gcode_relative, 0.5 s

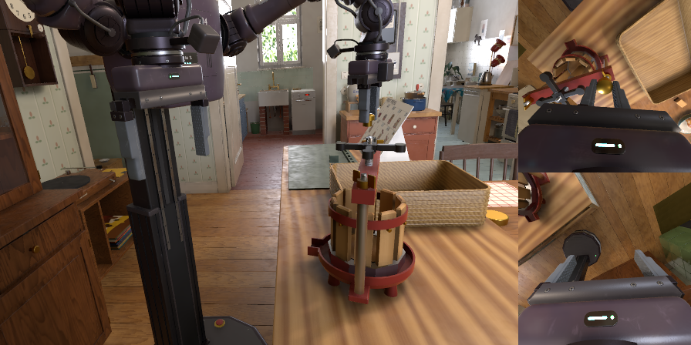R 392 -349 337, 0 0 -100, 0 -100 0, 110. L 542 100 329, 0 1 -100, 22 98 1, 29. Base. Camera 725 -642 447, -52 79 -31, 85 53 -6

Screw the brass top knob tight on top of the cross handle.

T1 G91 G1 X-0.1 Y-1.0 Z-0.2
T2 G91 G1 X32.6 Y-98.2 Z35.8 A0.0 B-0.1 C11.5 S0.0
